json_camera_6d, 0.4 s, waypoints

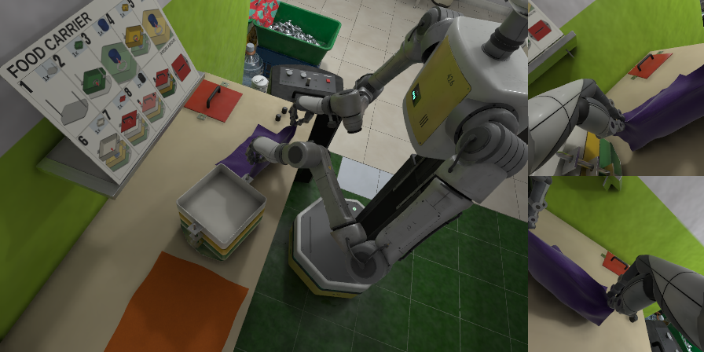R 116 -210 1188, -34 42 84, -83 -56 -6, 0, tips 17 41 134, 24 53 135, 6 51 135, -11 51 131. L -24 -62 1069, -32 39 86, 74 67 -3, 0, tips 17 -41 135, 24 -53 135, 6 -53 134, -11 -52 132. Base. Camera 1817, 14 -54 -83
{"right": {"position": [0.116, -0.210, 1.188], "rotation": [-0.442, 0.717, -0.539, -0.829, -0.556, -0.060], "gripper": 0.000, "thumb": [0.017, 0.041, 0.134], "index": [0.024, 0.053, 0.135], "middle": [0.006, 0.051, 0.135], "ring": [-0.011, 0.051, 0.131]}, "left": {"position": [-0.024, -0.062, 1.069], "rotation": [0.590, -0.629, 0.506, 0.741, 0.670, -0.032], "gripper": 0.000, "thumb": [0.017, -0.041, 0.135], "index": [0.024, -0.053, 0.135], "middle": [0.006, -0.053, 0.134], "ring": [-0.011, -0.052, 0.132]}, "base": [0.000, 0.000, 0.000]}

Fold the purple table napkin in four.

{"right": {"position": [0.127, -0.192, 1.197], "rotation": [-0.442, 0.717, -0.539, -0.839, -0.543, -0.033], "gripper": 0.000, "thumb": [0.018, 0.057, 0.128], "index": [0.022, 0.042, 0.131], "middle": [0.006, 0.046, 0.133], "ring": [-0.011, 0.052, 0.131]}, "left": {"position": [-0.013, -0.044, 1.078], "rotation": [0.590, -0.630, 0.505, 0.751, 0.658, -0.057], "gripper": 0.000, "thumb": [0.019, -0.062, 0.127], "index": [0.022, -0.044, 0.131], "middle": [0.006, -0.050, 0.133], "ring": [-0.012, -0.052, 0.132]}, "base": [0.000, 0.000, 0.000]}
